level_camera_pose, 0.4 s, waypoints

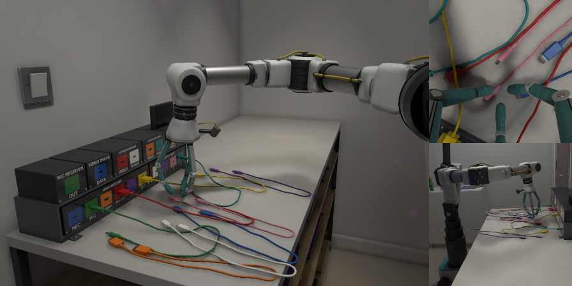R -99 354 863, -11 99 8, -39 3 -92, 25, tips 0 -19 199, 16 9 199, -16 10 200. Base. Camera 393, 0 25 97, 100 1 0
R475588466489599508461503408025t500500500i500500500m500500500 B500500500

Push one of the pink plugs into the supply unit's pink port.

R475595466490599507461503408024i500499500
